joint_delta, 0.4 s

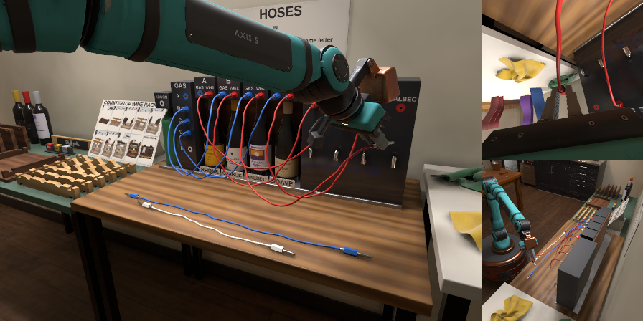R joints 27 7 97 -18 28 23, 785 -400 249, 60 -47 -65, 61 79 0, 15. Camera 99 -403 427, 86 41 -32, 42 -91 -3

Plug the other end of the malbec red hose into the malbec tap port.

R549553375873572015486
